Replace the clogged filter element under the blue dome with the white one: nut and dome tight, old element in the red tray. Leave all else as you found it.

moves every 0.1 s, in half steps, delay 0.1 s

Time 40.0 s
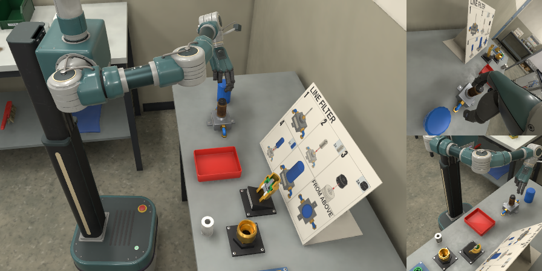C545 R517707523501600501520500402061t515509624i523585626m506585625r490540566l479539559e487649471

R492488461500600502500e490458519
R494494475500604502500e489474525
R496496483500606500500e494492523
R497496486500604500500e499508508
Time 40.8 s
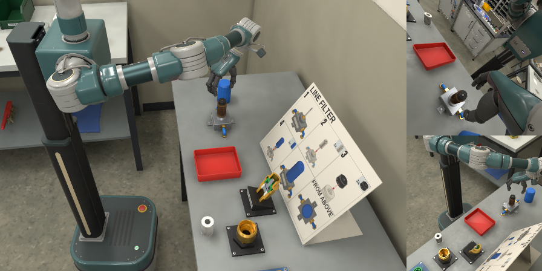C545 R516706516500600500407500463061t515509624i523585626m506585625r490540566l479539559e488649467

R497502490500604500500e515520413
R497502492500604500500
R497506490500602500500
R497508492500602500500
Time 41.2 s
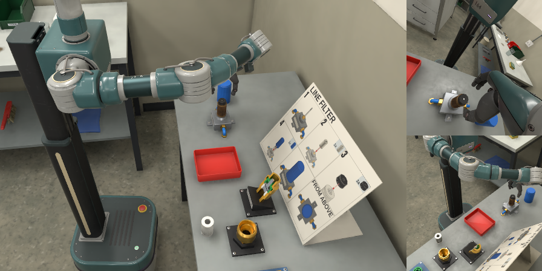C545 R516707513500600499410500543061t515509624i523585626m506585625r490540566l479539559e490651447

R497514492500604498500
R497520494502598498500
R496530496502572498500
R496538500502542500500
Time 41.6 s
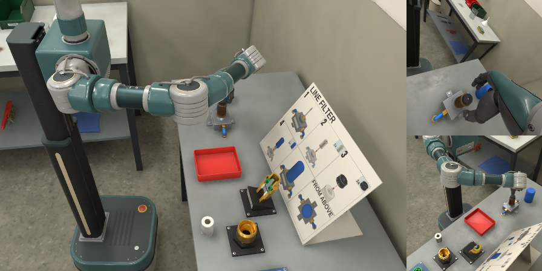C545 R516711511500600500448500585061t515509624i523585626m506585625r490540566l479539559e486650427

R498534504500520500500
R498524502500510498500
R498510502
hold
